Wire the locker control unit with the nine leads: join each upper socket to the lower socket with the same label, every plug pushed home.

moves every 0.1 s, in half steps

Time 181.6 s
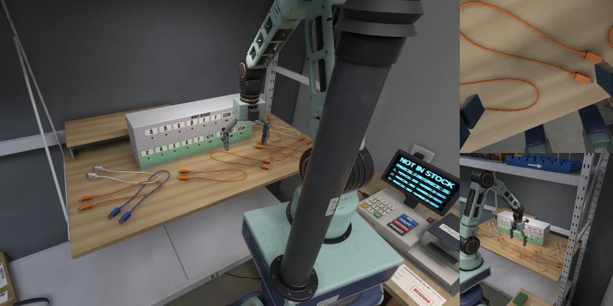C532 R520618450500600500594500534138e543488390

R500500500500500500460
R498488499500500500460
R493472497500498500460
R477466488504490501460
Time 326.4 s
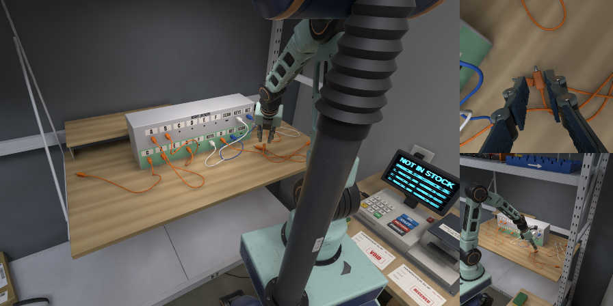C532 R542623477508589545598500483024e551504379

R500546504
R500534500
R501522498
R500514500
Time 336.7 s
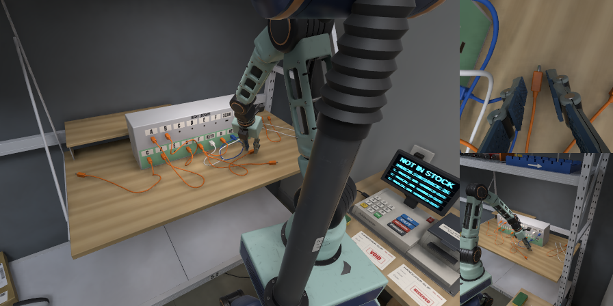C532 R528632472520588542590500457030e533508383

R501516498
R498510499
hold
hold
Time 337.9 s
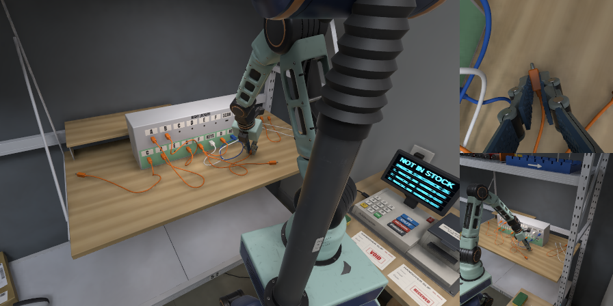C532 R528635472520588542590500457012e532509384

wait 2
R500490500
R501474498
R505454493499500497500
R510442487494498493500
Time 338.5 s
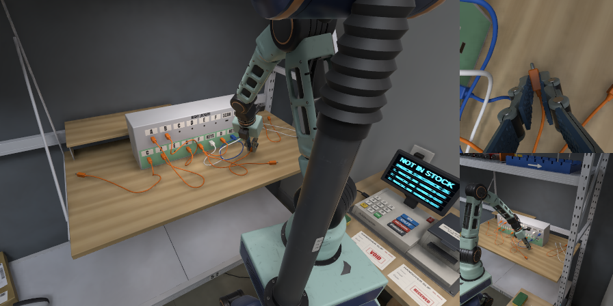C532 R529630471520588542590500457012e535507381

R514434476484492485500
R518434466474484479500
R506444464465474475500
R489454468461466474500
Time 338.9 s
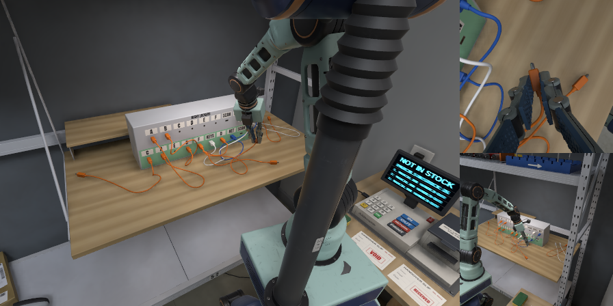C532 R531616464528592529594481470012e542504376

R470464473458462477500
R458470477457460483500
R444474479465456497500
R435476485476454512500
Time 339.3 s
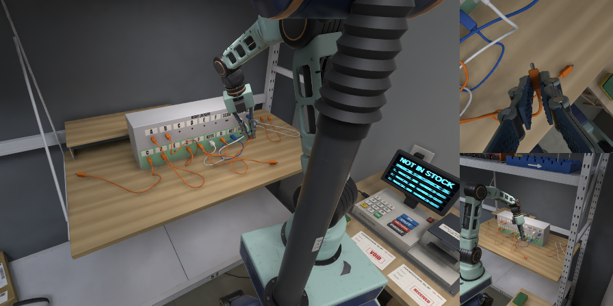C532 R522609459531594512594468508012e538506380

R437480490496456526500
R442484498513460538500
R451490504524464542500
R452494511528466544500
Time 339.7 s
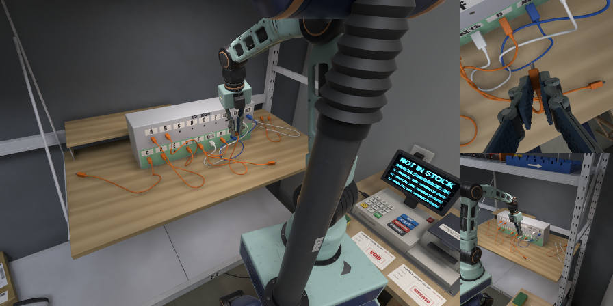C532 R511606458508598521593485533012e547503372

R454498518527470539500
R458500524524474531500
R467504528519484518500
R476506527510492508500
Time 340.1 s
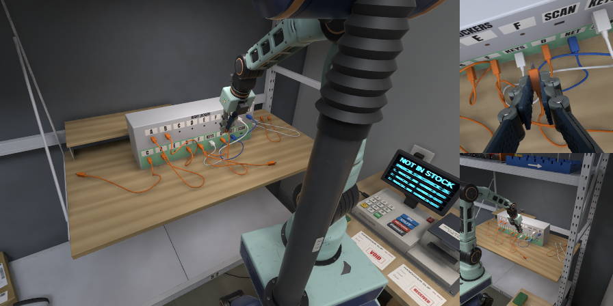C532 R501605464477589538586500552012e552502367

R487506516503498503500
R497502507501500503500
hold
hold
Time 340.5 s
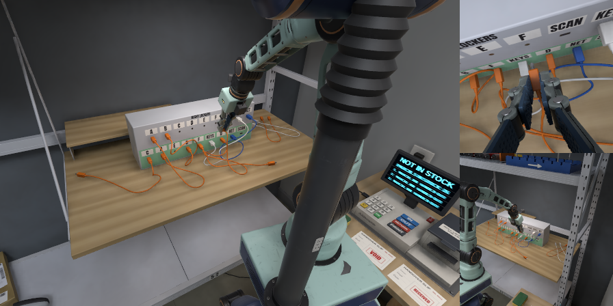C532 R499606466475588539585500553012e551502369

R493500512
R484498524
R484498524
R489500517
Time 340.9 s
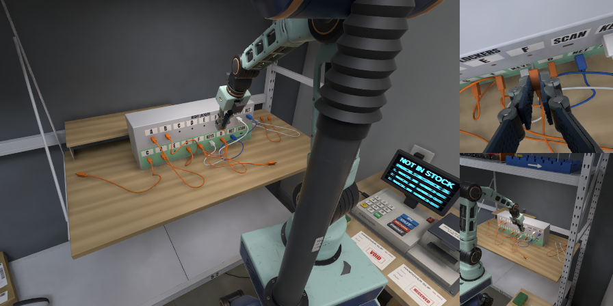C532 R497606469475589539585500553012e549503372

R492498514
R493500512
R494500510
R493502512
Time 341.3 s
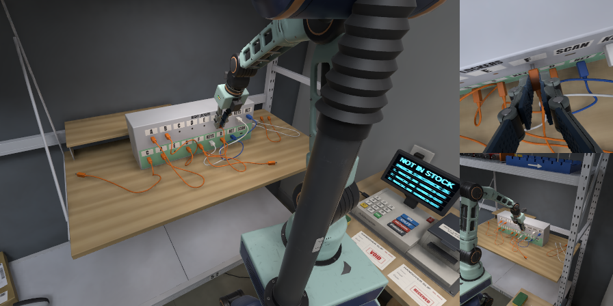C532 R496605472475589539585501553012e547503374

hold
hold
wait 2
R494502510
R490502513
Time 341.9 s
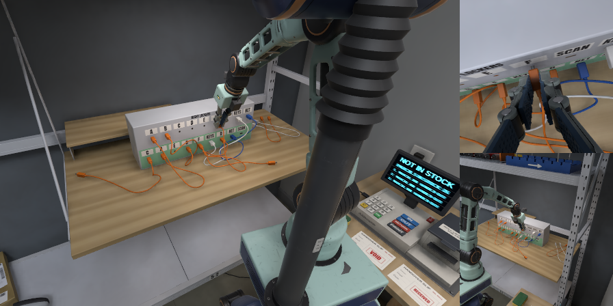C532 R495605472475589539585501553012e547503375

R489502517
R489502517
R492502514
hold
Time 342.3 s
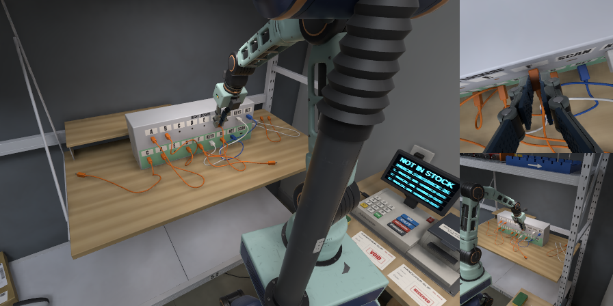C532 R495605473476589538585501553012e546504376

hold
R499502504
R502502494
R504502495
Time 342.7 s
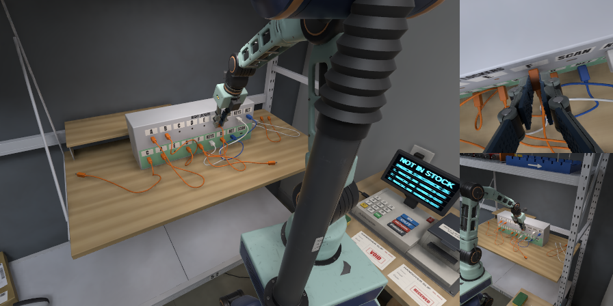C532 R495606473475588540585500553012e547503375

hold
hold
R504502495498500499518
hold
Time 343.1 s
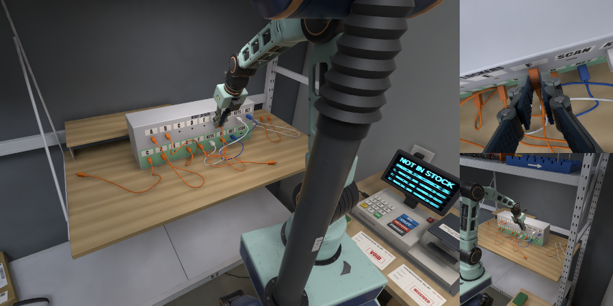C532 R495606473475588539585501553017e547503375

R501500496
hold
hold
hold
R505494493497500497500
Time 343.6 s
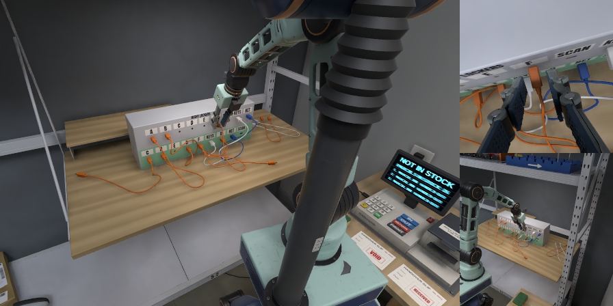C532 R495606472475589539585501553030e547503375

R511482483491500494500
R515474474482504491500
R519474469470508484500
R519476463466520478500
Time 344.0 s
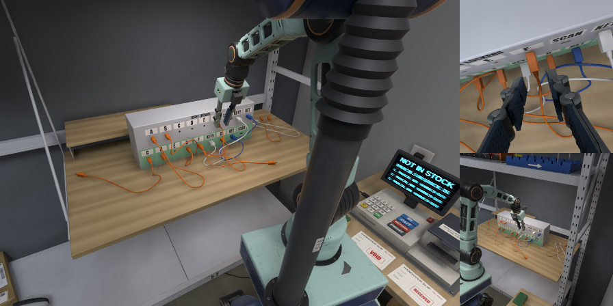C532 R498602468480593531586501551030e547503374

R520480456469534475500
R525486454476546475500
R533496460484554476500
R543508468493558480500
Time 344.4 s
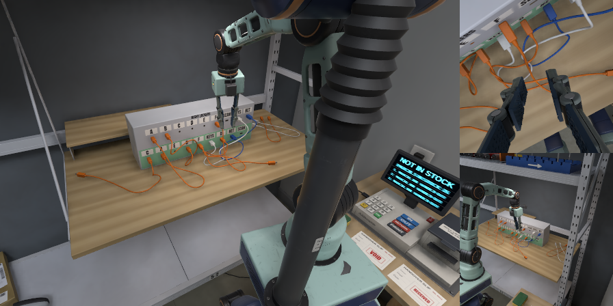C532 R504598458505599511598493521030e542504377

R550514477502558486500
R553518487511558489500
R552520493516558491500
R551522497517558494500
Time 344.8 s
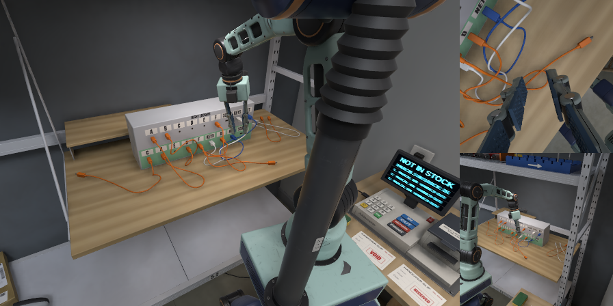C532 R513601455517598511597485482030e543504374

R550522499519556497500
R549522500519556497500
R549522500518558499500
R551524503515560500500
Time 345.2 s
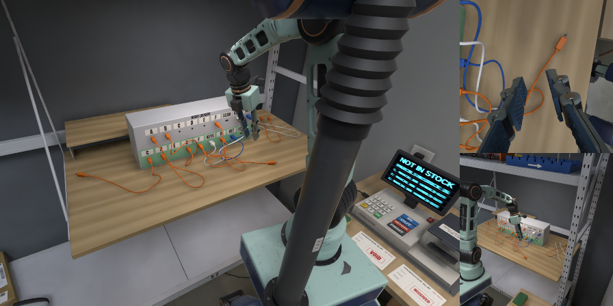C532 R526606454527595515577489437030e545503373

R551524501513558501500
R549526500513558501500
R549528500513560501500
R549532502508556501500
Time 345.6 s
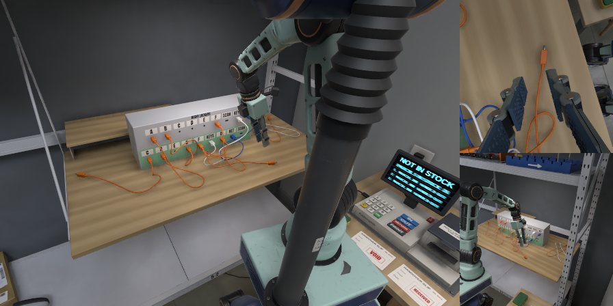C532 R537612454532594511541497409030e543504375

R547536502506548502500
R540538501504534501500
R529534499502518501500e483508515
R515526500
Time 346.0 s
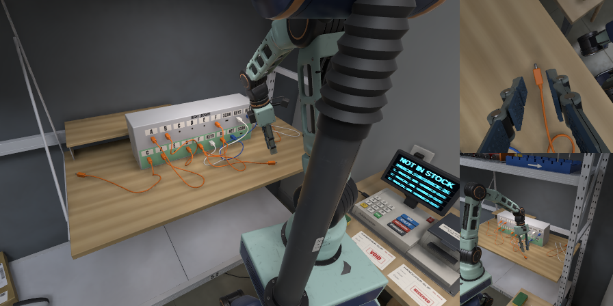C532 R545620454533594505516499401030e540506380

hold
hold
hold
hold
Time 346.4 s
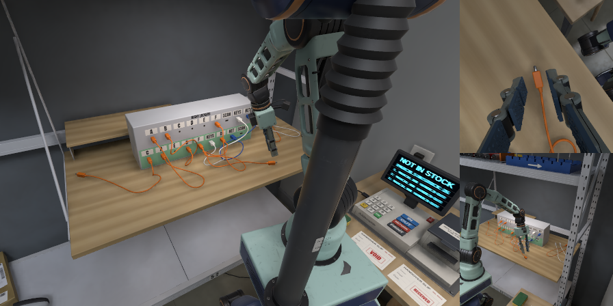C532 R546622454533594505516500401030e540506380

R497522501
R497544503500502500500
R497552503
R500546500
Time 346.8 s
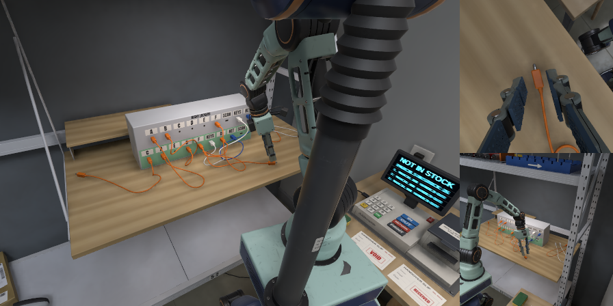C532 R545629455534594504515499401030e536508384

R501534498
R500524500
R499514502
R500508500
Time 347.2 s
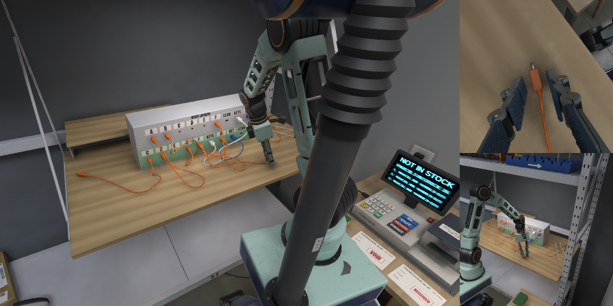C532 R545635455534594505515500401030e533510387

hold
hold
R500504500500500500490
R500504500500500500490
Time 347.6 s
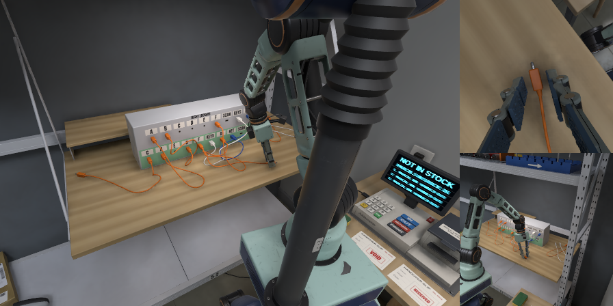C532 R545635455533594505515500401028e533510387

R500504500500500500490
R500504500500500500476
hold
hold
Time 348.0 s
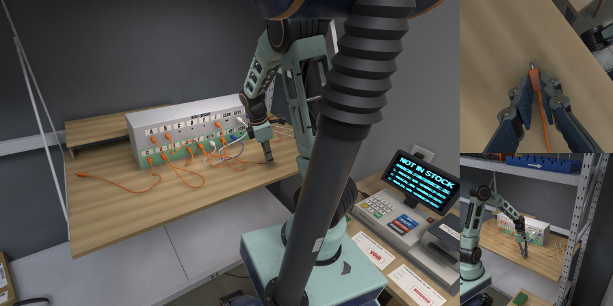C532 R545635455533594505515500401012e533510387

R500502500
hold
R498494499
R496482500
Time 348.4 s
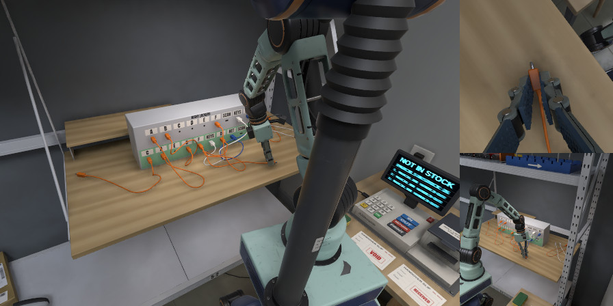C532 R545635455533594505515500401012e533510387

R485468500500494500500
R470456501498486499500
R456452502498472499500
R452454502498458499500
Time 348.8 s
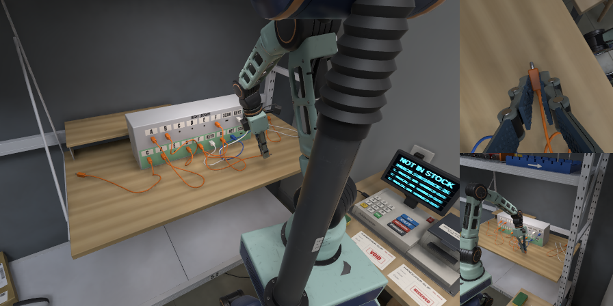C532 R538625455533594509530499405012e536507382

R448458501498448499500
R442460500497442497500
R438462499493440495500
R435462500490440494500
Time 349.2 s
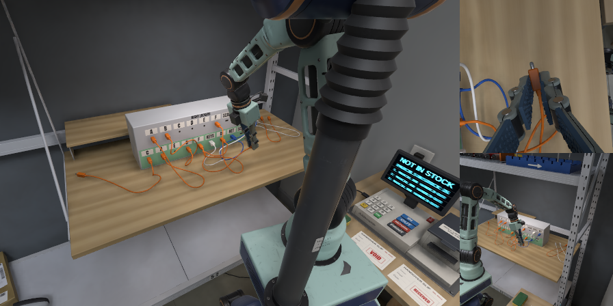C532 R525616455528594520568495427012e540505375

R434464497485442490500
R434468493479446487500
R431472489475446488500
R430476487473446491500
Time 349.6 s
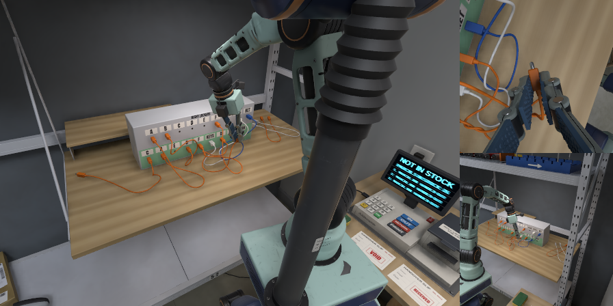C532 R512610454529594517588481457012e537506376

R431478483475444497500
R434484482481444503500
R438488484491444511500
R441490485498444521500
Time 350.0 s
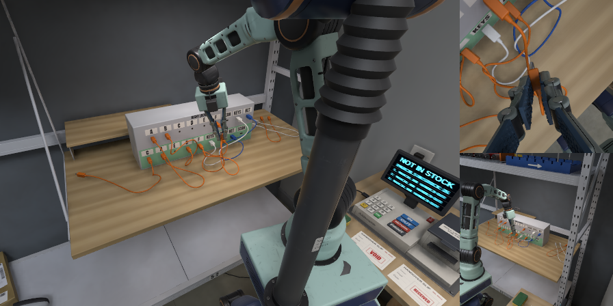C532 R497606451520597515598479501012e536506377

R448492485503444525500
R448494490508444527500
R449498497514450525500
R447500504514456523500
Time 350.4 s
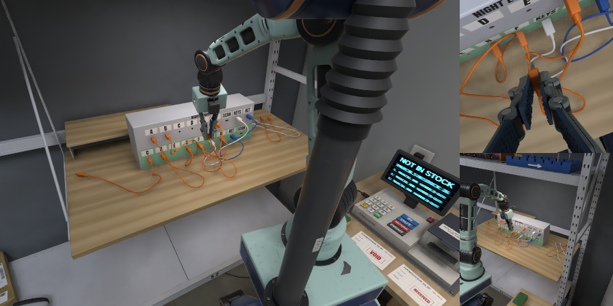C532 R485605449492596526590496543012e544503371

R452502511511468520500
R462504519506484511500
R475504518502494505500
hold
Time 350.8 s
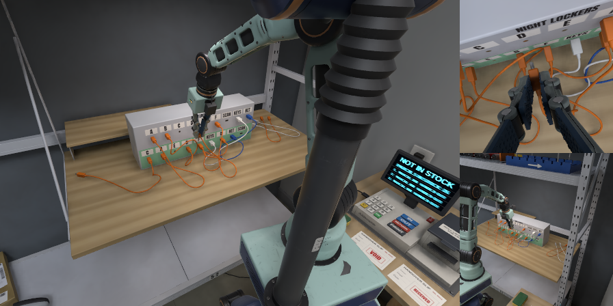C532 R477606453482594528585500553012e543503372

R499502502
hold
hold
R492500514
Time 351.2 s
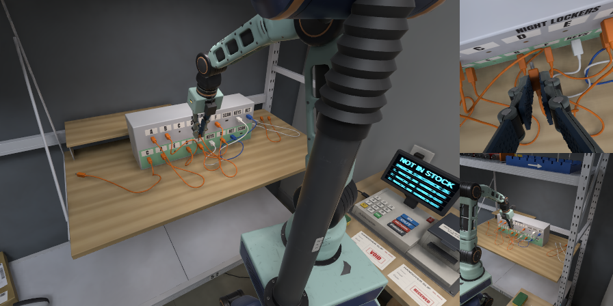C532 R477606453482594528585501553012e543504372

R483500526
R483500526
R489500517
R493498512
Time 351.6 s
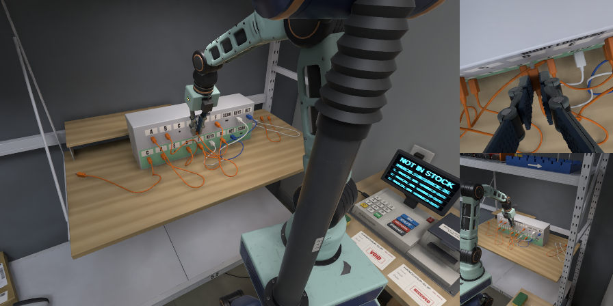C532 R475606457482594528585501553012e540505376

R493500512
R493500512
R493502512
R492502514
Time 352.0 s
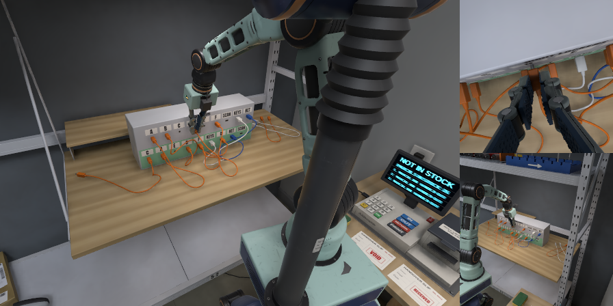C532 R473605459482594528585501553012e538506378

R490502515
R489502517
R489504517
hold
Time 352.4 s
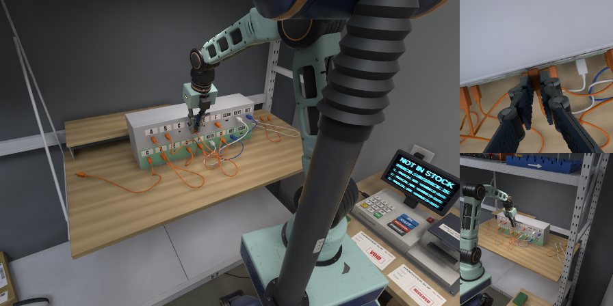C532 R473605460482595527585501553012e537506379

R492504514
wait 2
R499504504
R503504497
R504502495
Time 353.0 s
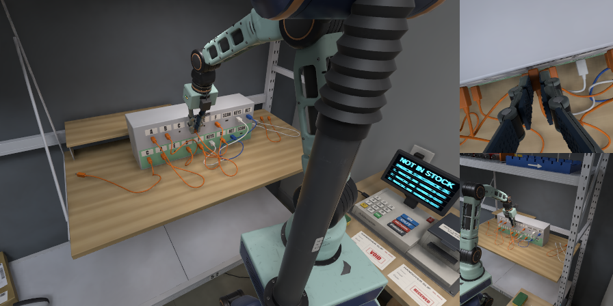C532 R473605460481594529585501553012e538506378

R504502495
hold
hold
R504502495499502497518
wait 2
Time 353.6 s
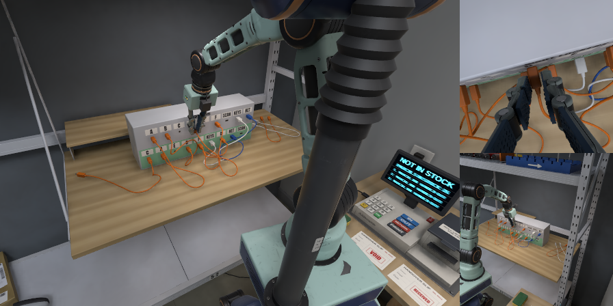C532 R473606460482594529585500552017e538506378

hold
hold
hold
R506494496498500499500
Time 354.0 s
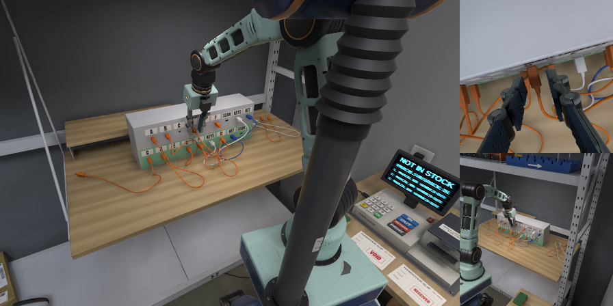C532 R473606459482594528585500552030e538506378

R520480493496502499500
R542472493493504497500
R563474499486510492500
R582484511479514487500
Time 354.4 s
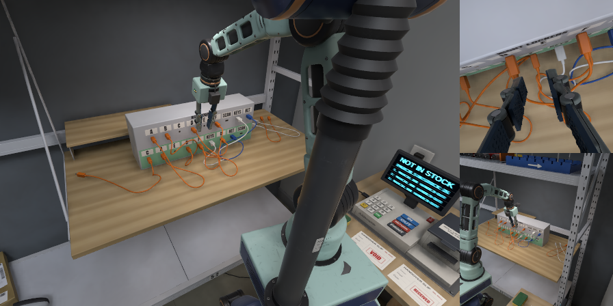C532 R484600458487597522588501548030e542504376

R593494520476514486500
R601500528476512486500
R603504533478510489500
R601508534483504493500
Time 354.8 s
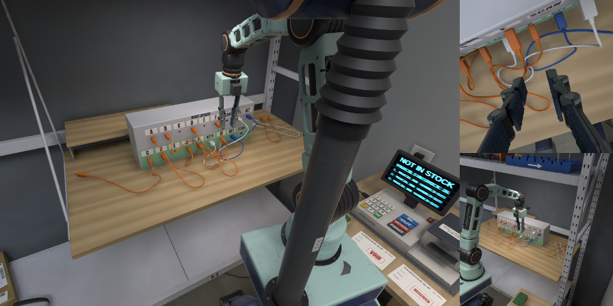C532 R506600464496600506592501540030e542506382

R600510536488500497500
R599512538494496500500
R596514541501490503500
R594514544506486507500
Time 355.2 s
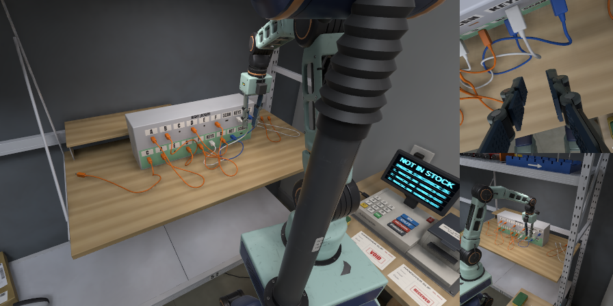C532 R527603472495600503589504545030e546507388

R594514551509482510500
R586516558513478512500
R578518568516476513500
R568518577518474514500
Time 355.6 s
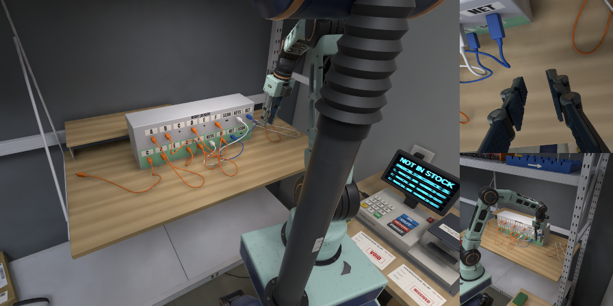C532 R544606483486599509581506558030e552509394

R556520585520474515500
R538520593520474515500
R516520599520474515500
R497522604518476514500e521552575
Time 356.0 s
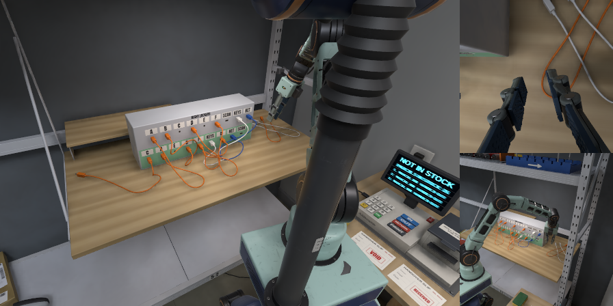C532 R553611506471594519566505575030e560517408

R481522602517480511500
R468520601515484510500
R463522602513490510500
R466524596510494506500
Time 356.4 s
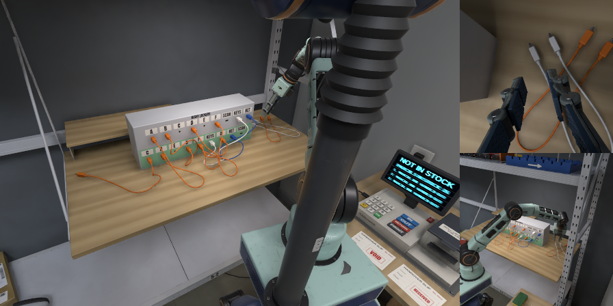C532 R549615525463590523558503582030e563531424

R469526582507498503500
R475524563506500502500
R480526544
R488518525
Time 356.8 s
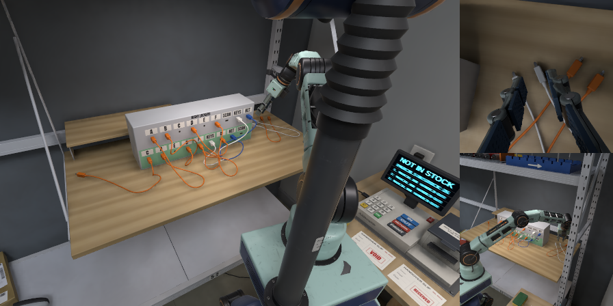C532 R544621540461589525556501583030e562546435

R494508510
hold
hold
hold
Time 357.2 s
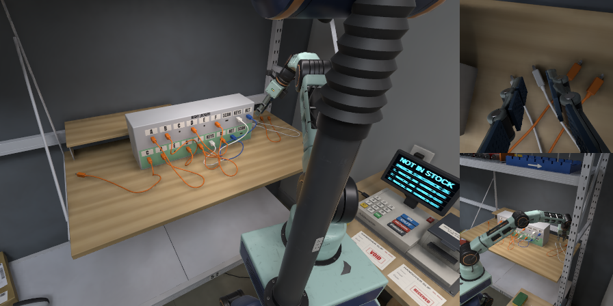C532 R543622541461588526557501582030e562547436

hold
R497506501504500506500
R495512502508502512500
R495524502513504520500
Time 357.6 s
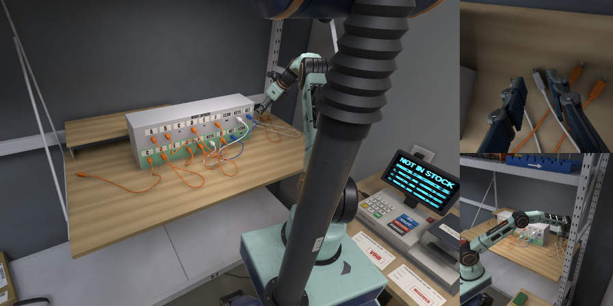C532 R543624541456584530557500582030e564546435

R493536501516504524500
R497542503512504518500
R497542501
R498534499501502503500
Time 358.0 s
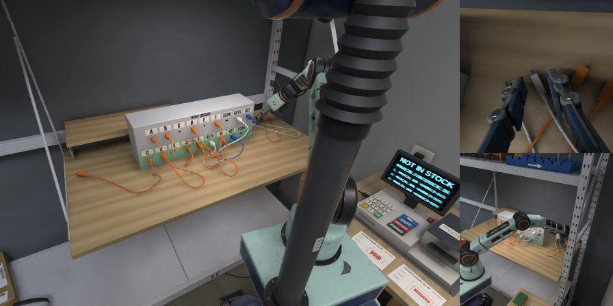C532 R542633541448577537559501581030e570546434

R498524499
R500516500
R500510500
R501508498
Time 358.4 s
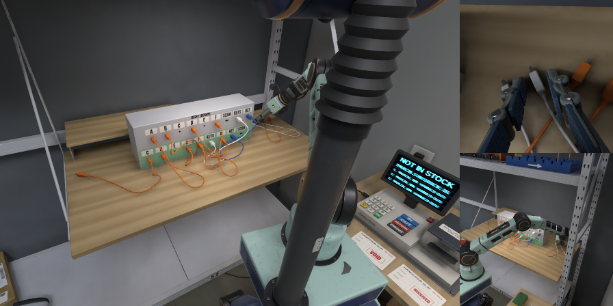C532 R542635541448577538559501580030e571547435

R500508500500500500500
hold
hold
R500506500498500499470
